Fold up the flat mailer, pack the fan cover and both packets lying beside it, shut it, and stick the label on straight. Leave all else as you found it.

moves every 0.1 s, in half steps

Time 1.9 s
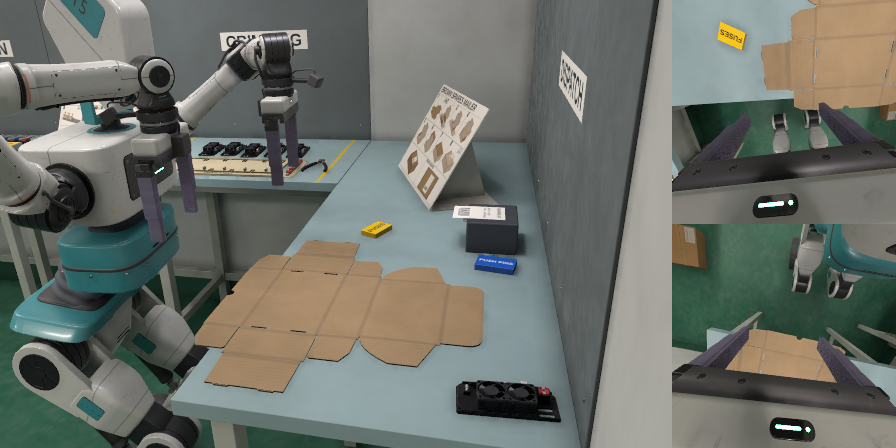C523 R417600491500600500517500598128e359533444 L463597553500600500483500402128e438542622

hold
R500496500 L500496500
R500488500e500488500 L500488500e500488500
R500478500e500476500 L500478500e500476500
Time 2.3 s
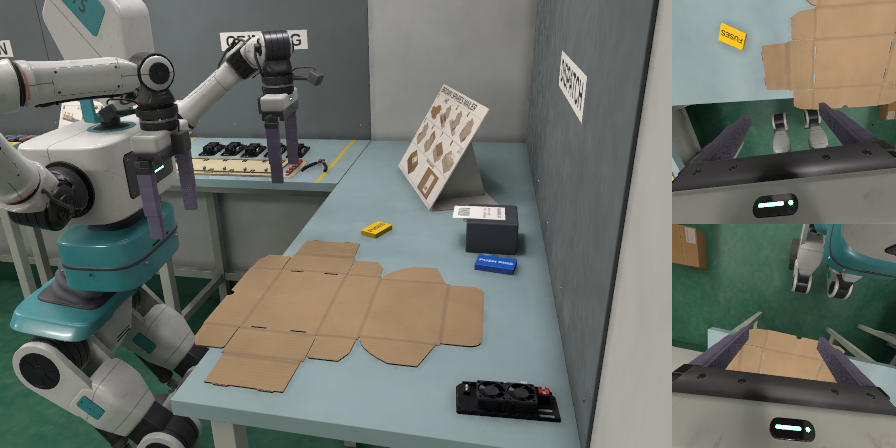C523 R417598491500600500517500598128e359532444 L463595552500600500483500402128e438541622

R500468500e500466500 L500468500e500466500
R500458500e500460500 L500458500e500460500
R500448500e499456501 L500448500e499456499
R500450500e499458501 L500450500e499456499
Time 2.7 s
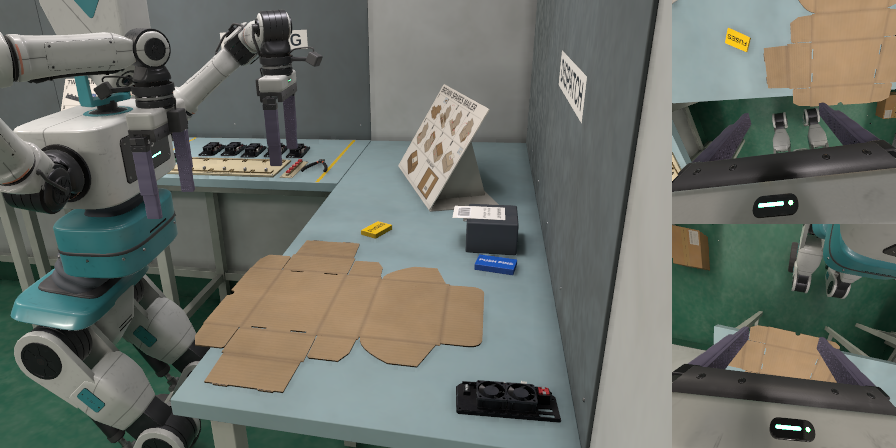C523 R417587491500600500518500598128e359523444 L463585553500600500483500402128e437532622

R500458500e500460500 L500458500e500458500
R500462500e500460500 L500462500e500460500
R500460500e500460500 L500460500e500460500
R500462500e500460500 L500462500e500460500
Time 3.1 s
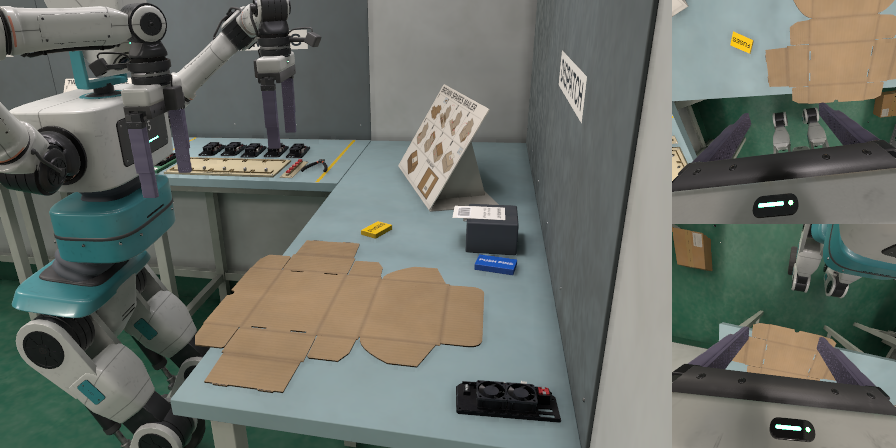C523 R417578491500600500518500598128e359514444 L463576553500600500483500402128e437523622

R500462500e500460500 L500462500e500460500
R500460500e500460500 L500460500e500460500
R500460500e500460500 L500460500e501460501
R500458500e500458500 L500458500e500460500
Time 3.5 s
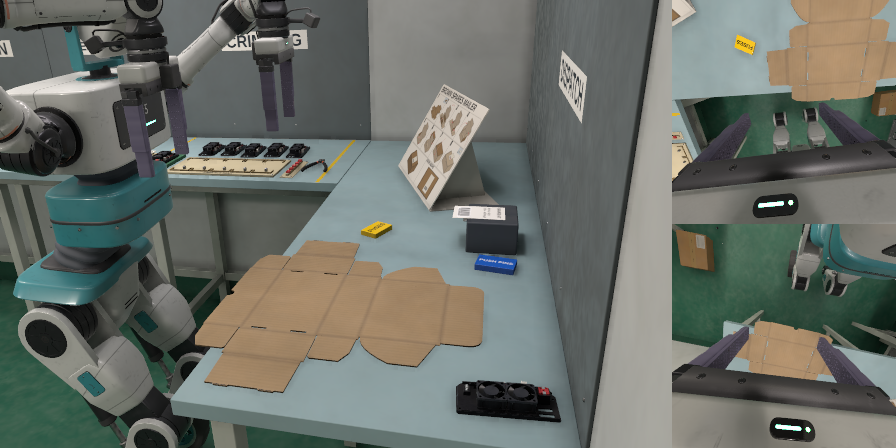C523 R417569491500600500517500598128e359505444 L463567553500600500483500402128e437514622

R500460500e500460500 L500460500e500460500
R500462500e500460500 L500462500e500460500
R500462500e500460500 L500462500e500460500
R500462500e500460500 L500462500e500460500
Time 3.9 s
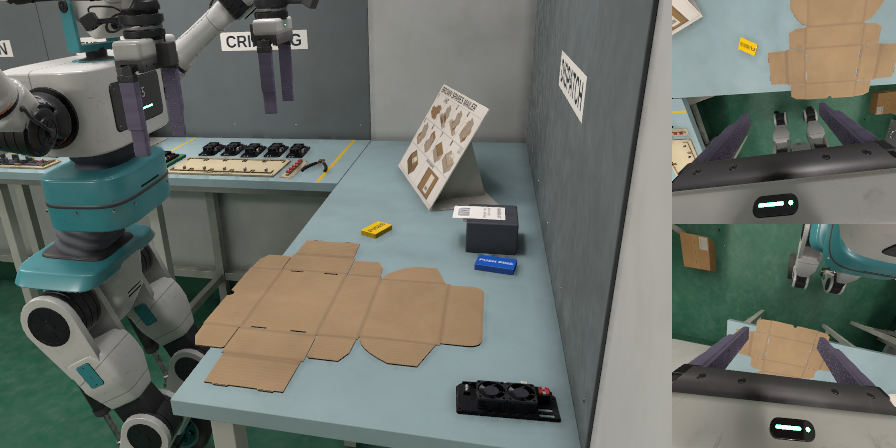C523 R417561491500600500518500598128e359496444 L463558553500600500483500402128e437505622

R500460500e500460500 L500460500e500460500
R500462500e500460500 L500460500e500460500
R500468500e501462499 L500466500e501462501
R500478500e503468497 L500478500e503470503
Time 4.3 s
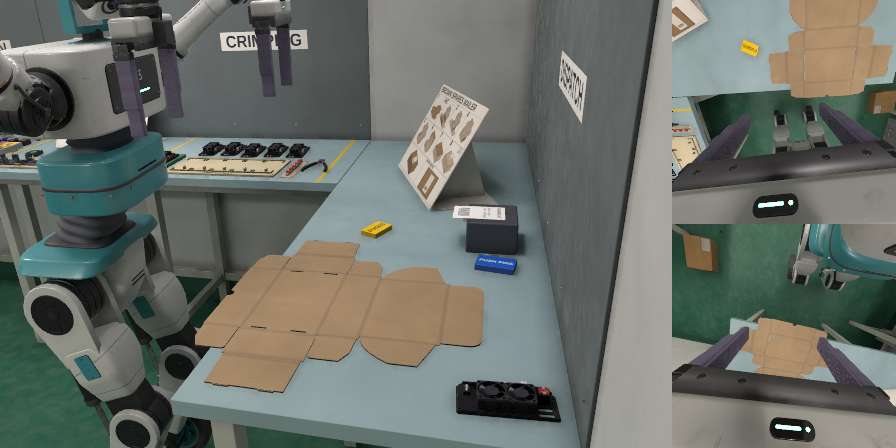C523 R417553491500600500517500598128e359487444 L463550552500600500483500402128e437496622

R500488500e501484499 Le503484503
hold
hold
L500496500
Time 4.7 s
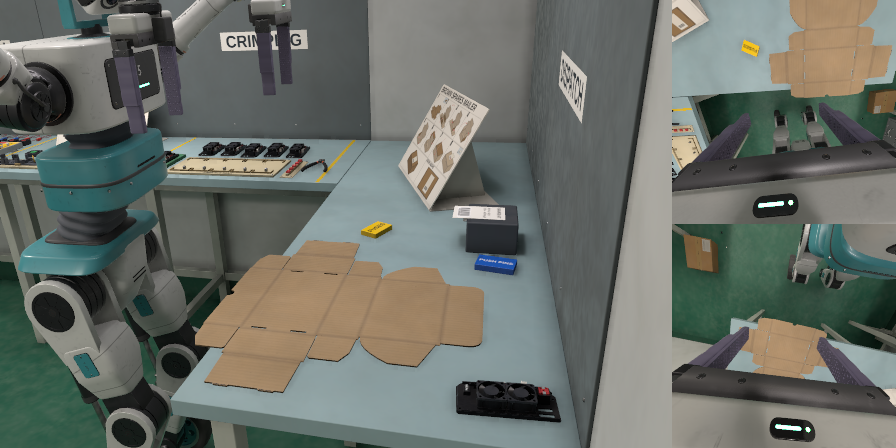C523 R417552491500600500518500598128e359485444 L463550553500600500483500402128e438494622

hold
hold
R500500500 B505500493
B517500477
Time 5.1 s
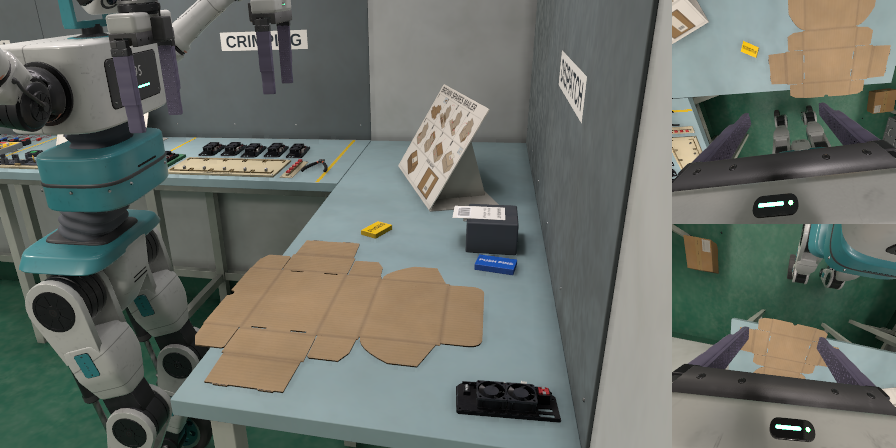C523 R417552490500600500519500598128e359485443 L464550551500600500481500402128e439494622

L503502497 B531499460
B538498450
R504502496 L504502496 B537498451
B529499462
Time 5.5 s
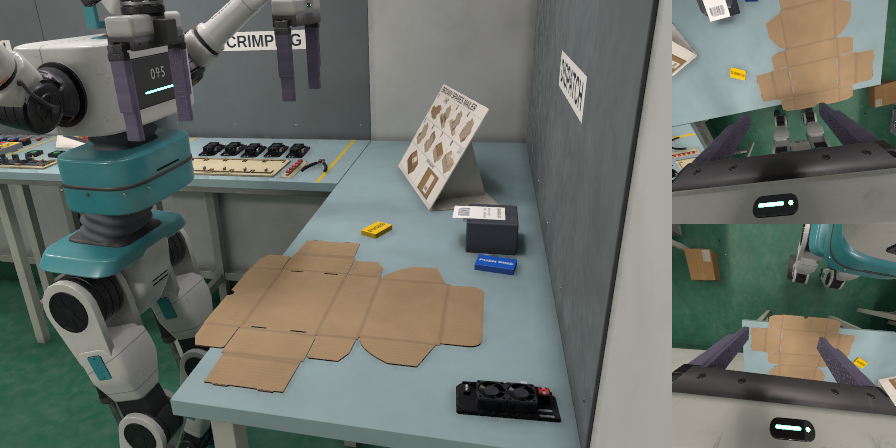C523 R423552477500600500533500594128e357485440 L478550530500600500467500406128e461494606

B515500480
hold
L497498506
R497498503
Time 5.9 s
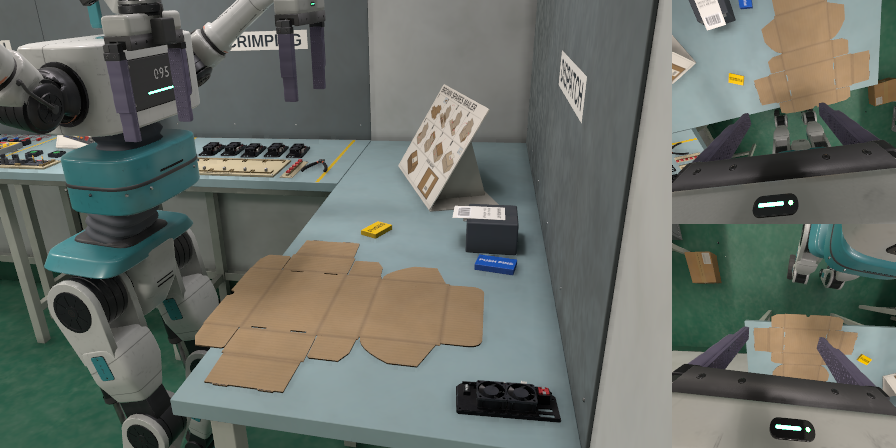C523 R422552476500600500535500594128e357485439 L479550528500600500465500406128e466494601

hold
hold
hold
hold
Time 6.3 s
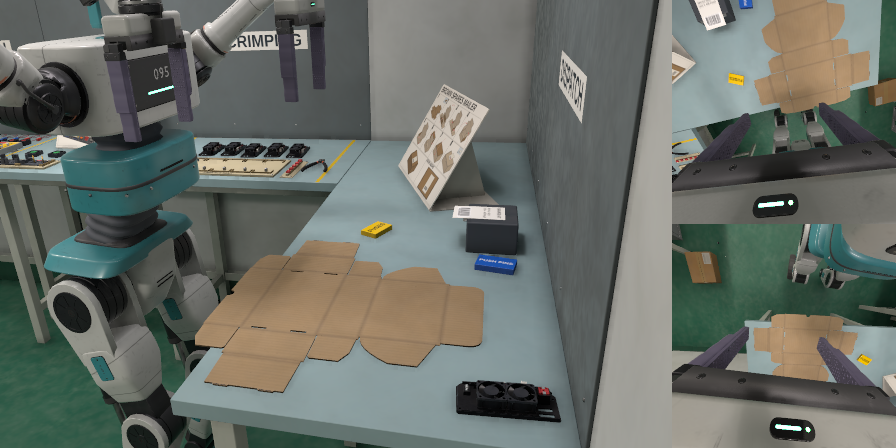C523 R423552476500600500535500594128e357485439 L479550528500600500465500406128e466494601

hold
R504500496501504499500
R511500486504510496500
R520502475506516492500
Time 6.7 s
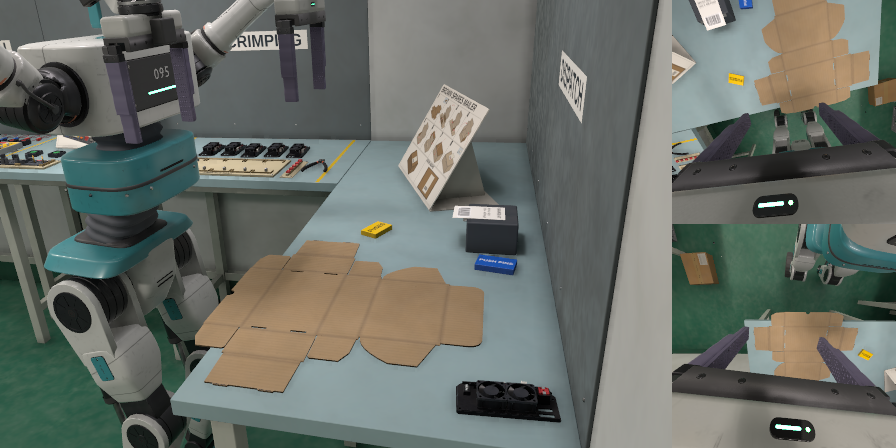C523 R424552474502600502540497592128e356486439 L479550528500600500465500406128e466494601

R527504462510524487500e483534472
R533508451513532485500e479548462
R537514438514540483500e476556459
R540520427517546483500e474564459
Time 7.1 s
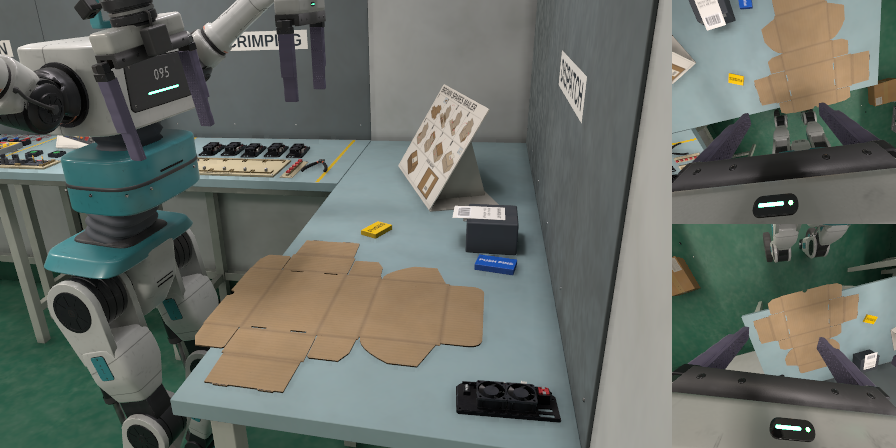C523 R432555462516598510561482577128e352496431 L479550528500600500465500406128e466494601

R539530417520552483500e471574459
R538542410524556485500e469584460
R534556406526558486500e471594464
R528572408526558489500
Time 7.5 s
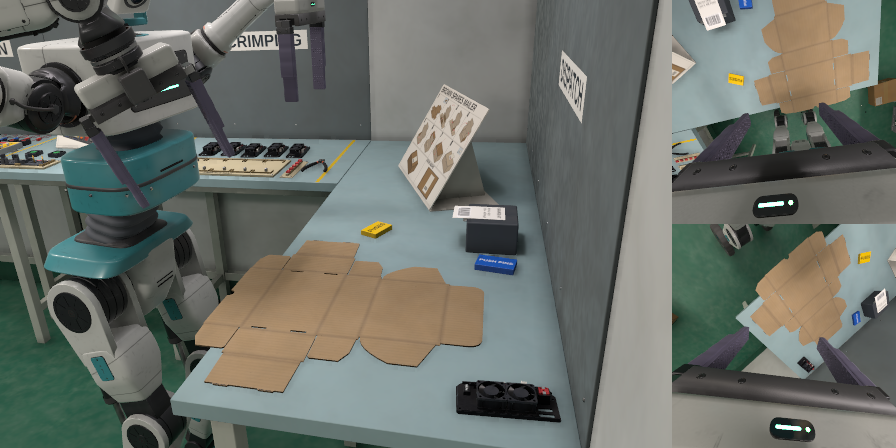C523 R440565442532593519584463539128e346515422 L479550528500600500465500406128e466494601

R522584414527558493500
R516596422527556496500
R511606436527554499500
R508610451525550500500
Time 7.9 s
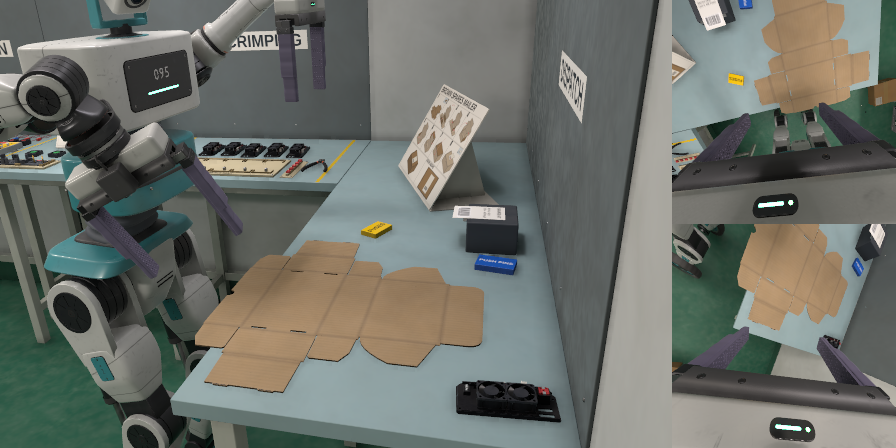C523 R443587426543587523590457493128e341538419 L479550528500600500465500406128e466494601

R505610465523544503500
R502604479521538504500e494584511
R502594490518532504500e497578514
R503582497516526504500e500562514
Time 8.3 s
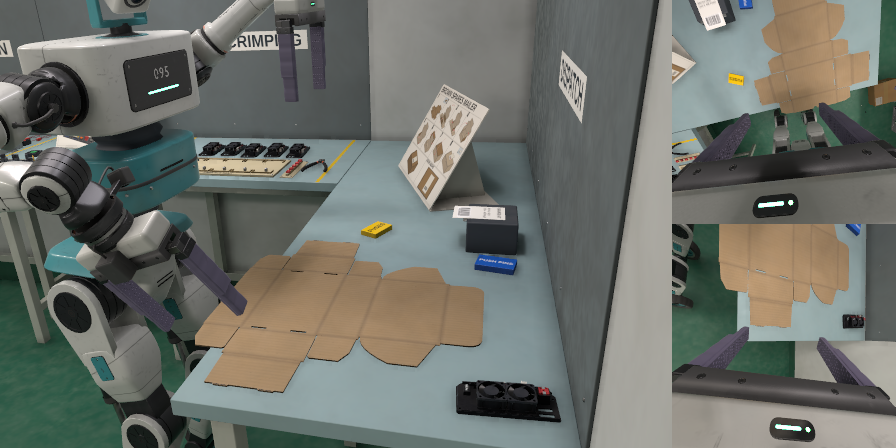C523 R444610422547585524585464462128e339557421 L479550528500600500465500406128e466494601

R501566501513520504500e498546513
R501546504508514503500e501534510
R500528503506510503500e500520506
R499510501
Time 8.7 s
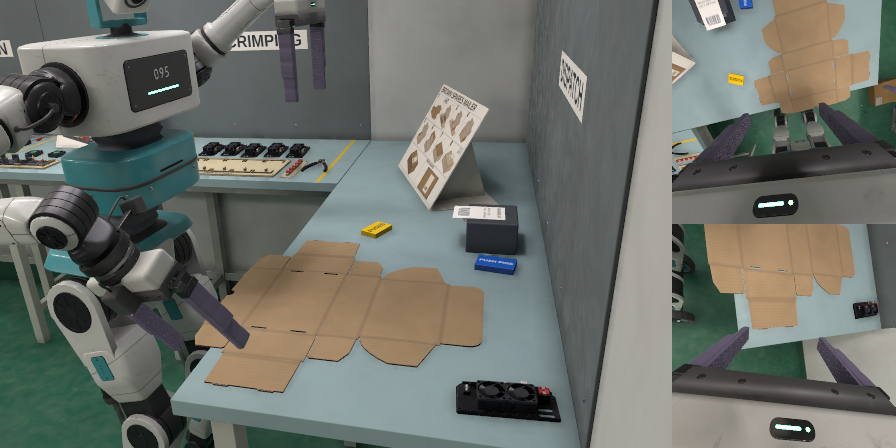C523 R444619423547584525582469451128e339565423 L479550528500600500465500406128e466494601

hold
R500500500
hold
R503500500500500500460 L501502501500500500460
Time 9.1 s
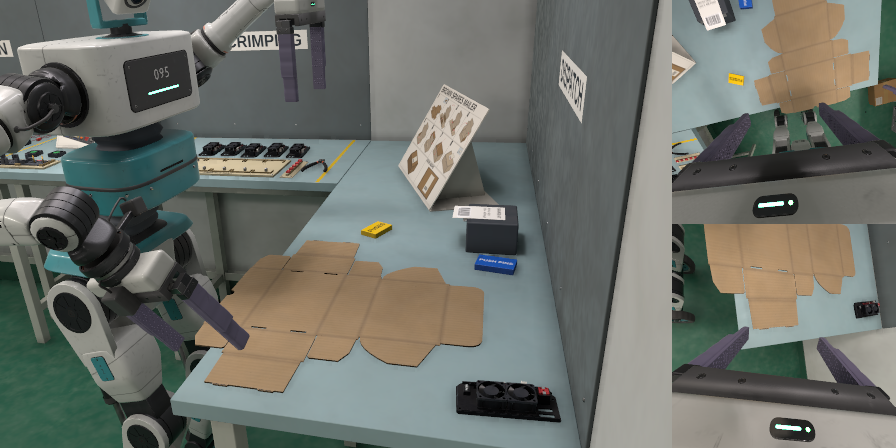C523 R444619423547584525582469451128e339565423 L479550528500600500465500406128e466494601

R521502510507518507460 L518530504503498500460
R545508526517542517460 L541564510504498499460
R563510533520554523500e572544499 L556594515507498499500
R572510536518558524460e592562508 L559610518509496497460
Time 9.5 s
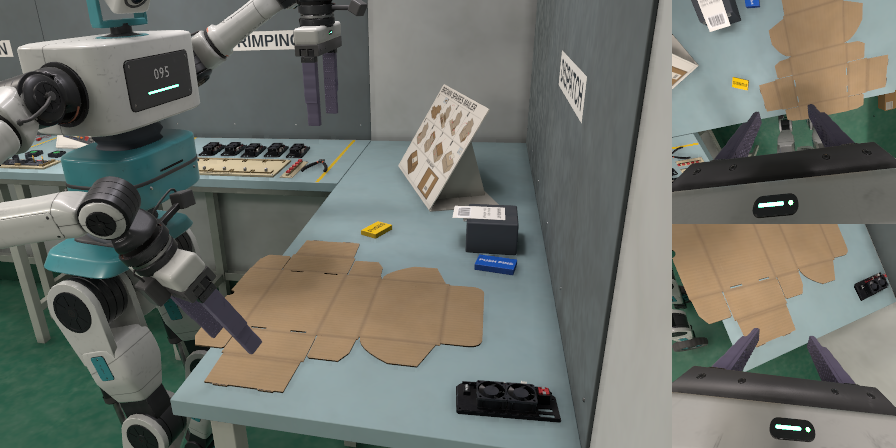C523 R454621429543588521565486425088e349570422 L488566531501600504467504406078e470500601

R575510539511562526460e609556514 L554618515507496496460
R576508538505562526460e620546522 L551620515507496496460
R577506536497564523460e626536531 L545622515509496497460
R576506535490564521460e628526540 L538624513509496497473
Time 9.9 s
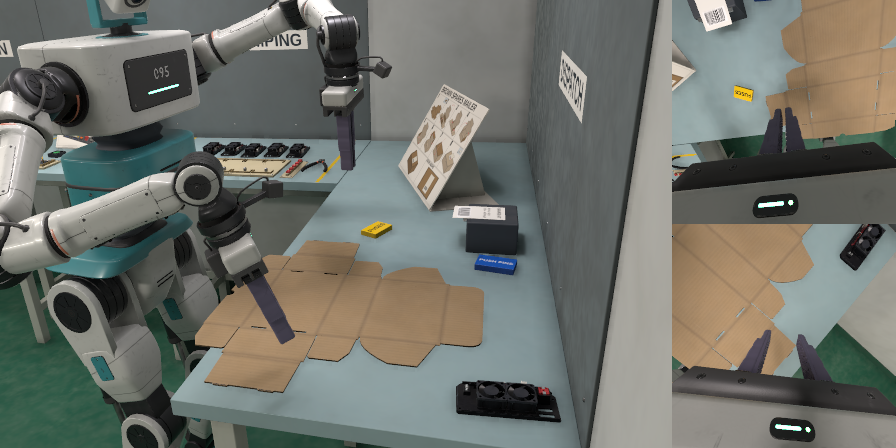C523 R471623437531595504525496403048e375580427 L499593534502599511470511405000e476512598

R568520529484564515460 L534626512507496496500
R555540522479564510460 L531626509507496496500
R537554512477554503460e559510537 L527624507509496494500e509562463
R518558502482540498500e528504520 L523622506507496496500e505562462
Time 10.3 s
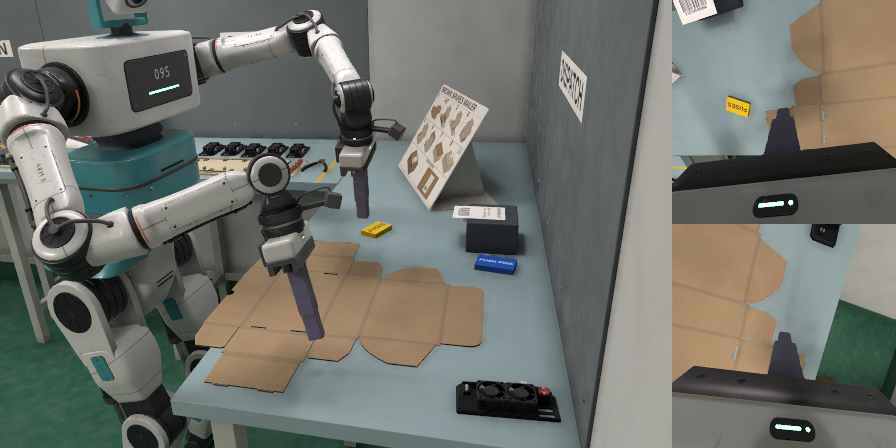C523 R482632441521595478482482403000e396584437 L505621536504598518474518405000e479526592

R506544497489524497500e510504510 L516608504506496497500
R500520500 L508588503503498497500
L504554501
L501520501
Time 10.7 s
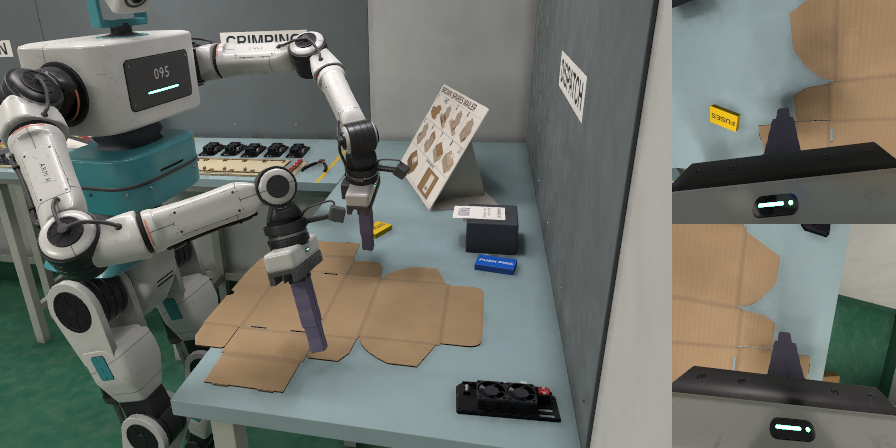C523 R482636441520594473475479405000e397585438 L507637537505598520475521405000e479537586

hold
hold
hold
hold
R500516500 L500514497
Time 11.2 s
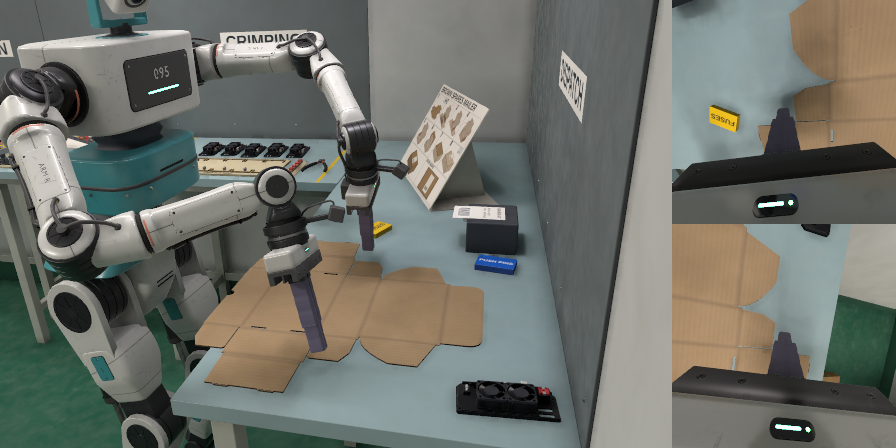C523 R482636441521594474476479405000e397585438 L507637537505598520475520405000e480537586

R500530497 L501530496
R501530499 L501532499
R500522500 L500522500
R499516501 L497514500
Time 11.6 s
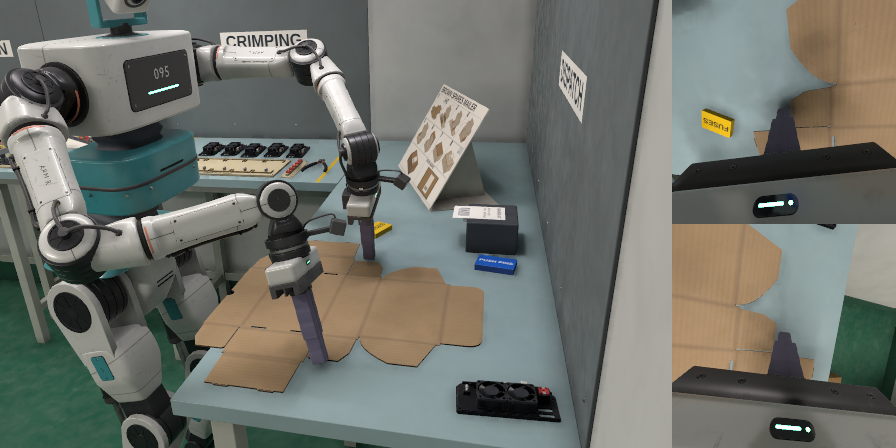C523 R482642441520594474476479405000e396586439 L507643536505598520475520405000e479541585

R500510500 L500510500
R500506500 L500508500
hold
hold
R501504501 L500504497
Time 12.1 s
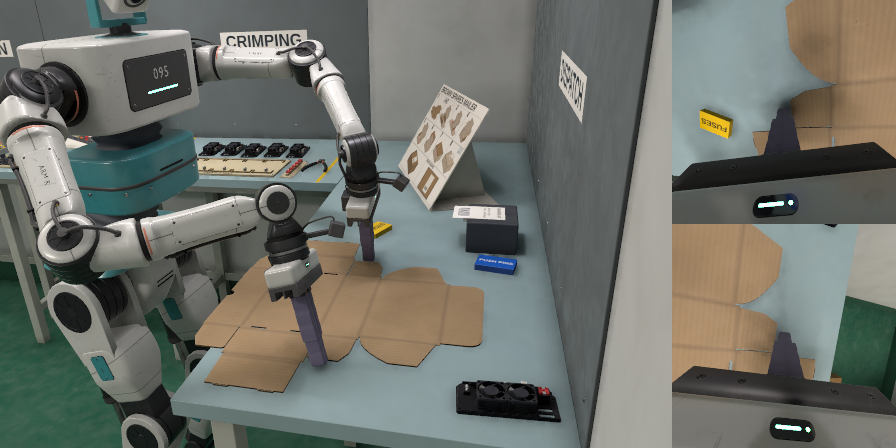C523 R482643441521594474476479405000e396587439 L507643536505598520475520405000e479542585

R501502504 L499502496
R503502509 L499502490
R503502514 L497502486500500500500
R503498511497500503500 L496500487504500499500
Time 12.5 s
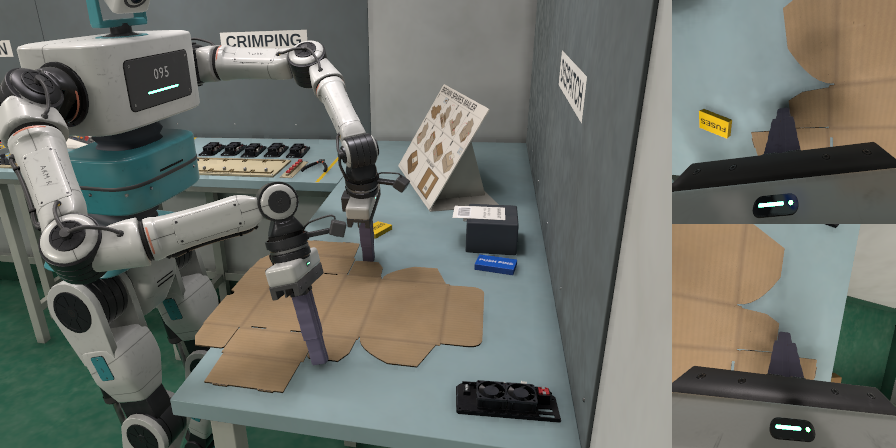C523 R482643442520594473476478405000e396587440 L507643535505598520475521405000e479542583

R503494506493500504500 L497494494507500499500
R503488506489500503500 L497488494511500497500
R501482507486500503500e520488503 L499480493516500496500
R504476507483500503500e527476499 L497478491517500495500
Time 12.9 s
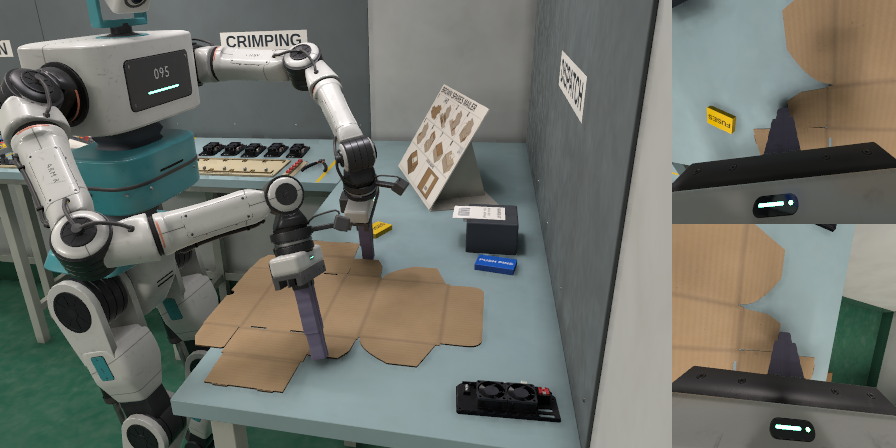C523 R482640442517592465476469408000e400585441 L507641535508595530476531408000e476543576

R504476510482500504500e533472502 L497476491517500495500
R504476513482500504500e531476506 L497476489517500495500
R504478510484498504500e525480506 L496480490516500496500
R500488500500498500500e504480487 L499490499500500500500e504504507
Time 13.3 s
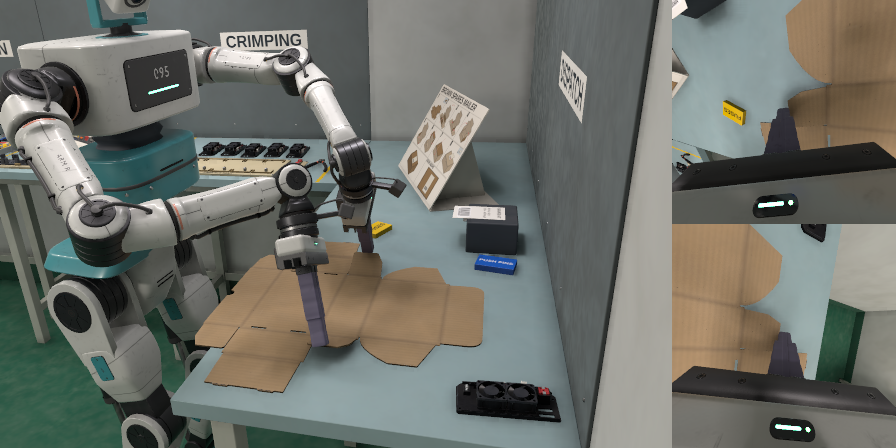C523 R482636444514586451477455414000e406580442 L506636534511590543477544413000e472544567

R499502490518500496500e481480469 L503502509483500505500
R497520486530500493500e462490464 L506520514472500508500
R496532487534500492500 L504534513466500508500
R497534491531500492500 L500534506469500508500
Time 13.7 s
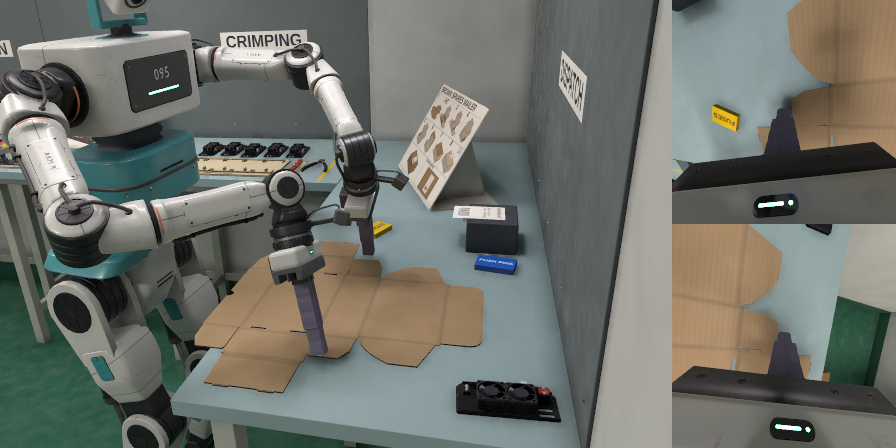C523 R482639441518593468476473407000e399578435 L507640536507596526476527407000e478542582

R501526499526500492500 L499524499473500507500
R501514504520500495500 L499514493480500505500
R500504508511500497500 L497504491487500504500
R503492509507500499500 L497492491
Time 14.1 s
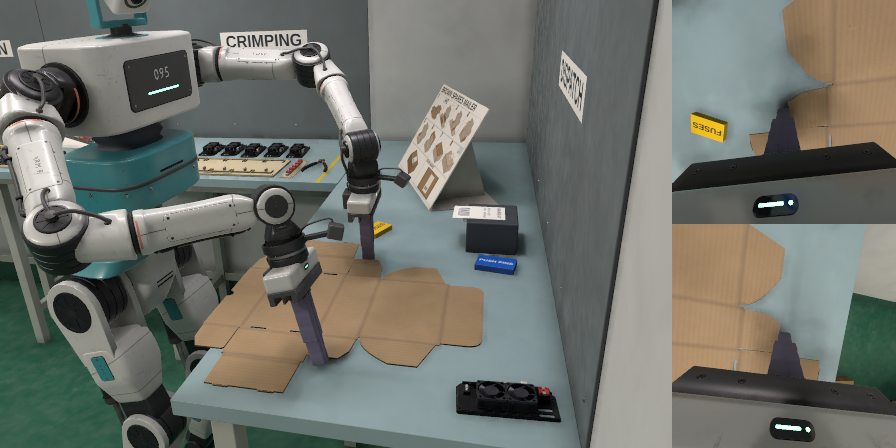C523 R482643442522596483475488404000e395579433 L507644535503599511475511404000e481543591

R503484509506500497500 L499484493496500501500
R504474513509500497500 L496474487491500503500
R504468518513498496500 L495466483487500504500
R507462527516498496500 L492462474483500505500
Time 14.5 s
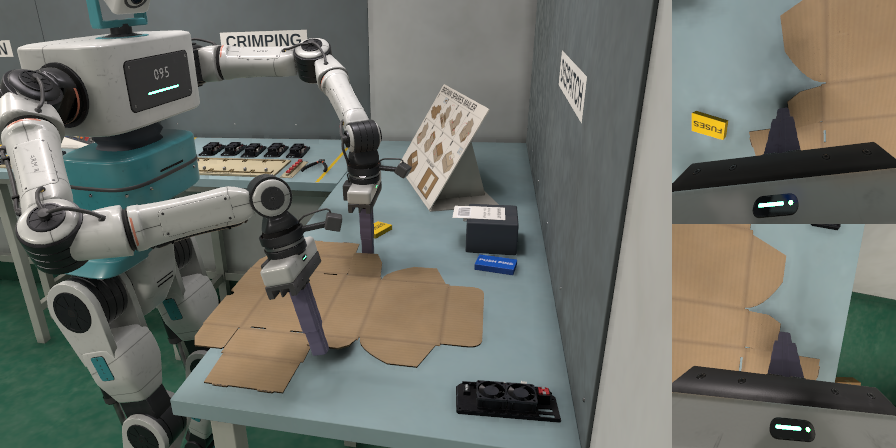C523 R482638443524596489475495403000e394578432 L506638534501600505475505403000e481541595

R510464535518500496500 L489464466482500504500
R511470545518500496500 L488470456482500504500
R512478550518498496500 L485476450482500507500
R514490551518498496500 L485488448482500507500
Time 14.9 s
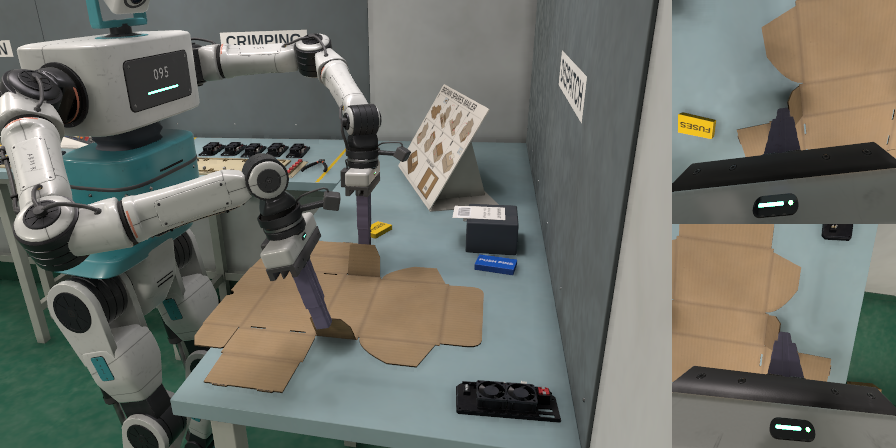C523 R484630451527596501475508404000e394577432 L504631525498600492475491404000e482539598

R514492548518500496500 L489492452482500504500
R512500547518500496500 L488500456482500504500
R511508543518500496500 L489508457482500504500
R509514538514500494500 L489514460484500504500
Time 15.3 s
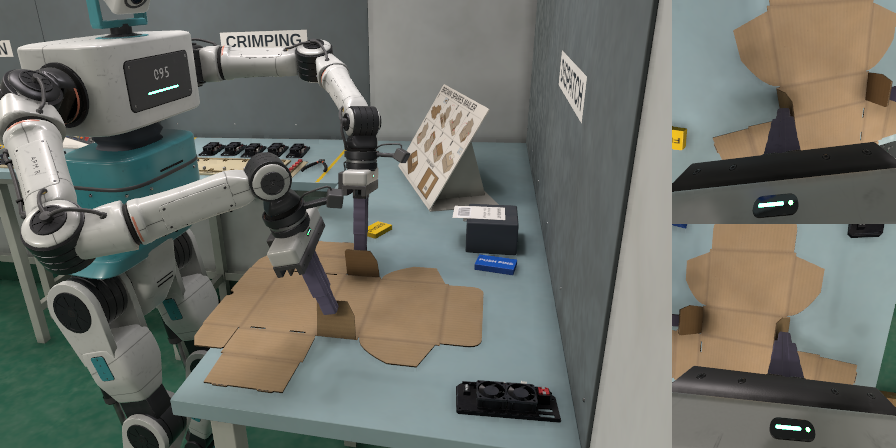C523 R487630461530594514475522406000e395579433 L501631515494597478475477406000e482543598

R511520537510500496500 L491520462490500504500
R508528534 L490526467496500501500
R508532528 L492532472
R505532520 L495532480
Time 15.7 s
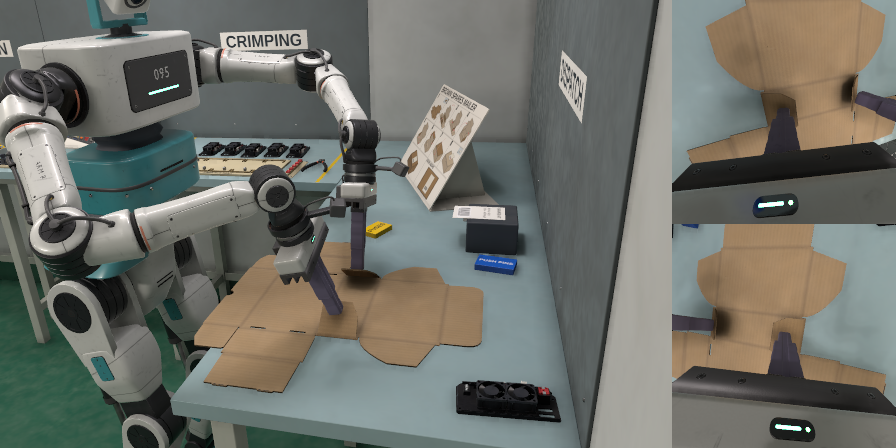C523 R489636469532593519476527407000e396583436 L499636508493596474476473407000e481548593

R503528514 L497528486
R501520507 L499520493
R500510503 L499512496
R499490496 L501490504
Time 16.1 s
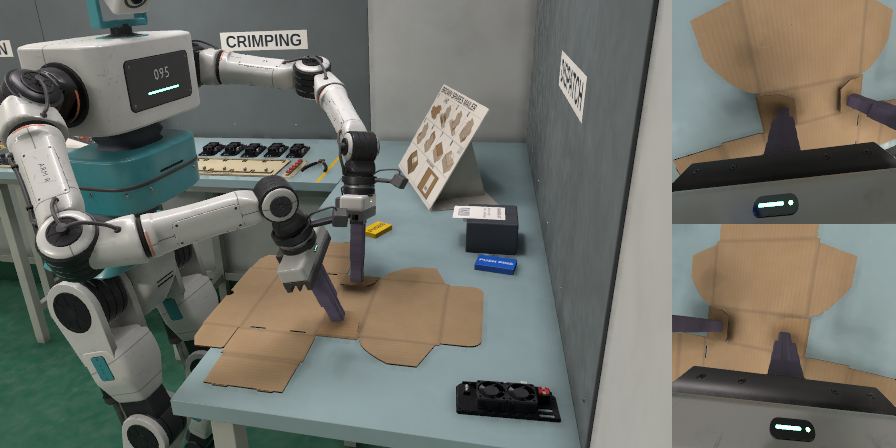C523 R490640471532593518476527407000e396585438 L499641506493596474476473407000e480550590

R496472487 L503470514
R492458472497500500500 L508458528503500500500
R489456457491500503500 L511458543507500499500e507458527
R488466448487500504500 L514466551513500496500e505458523
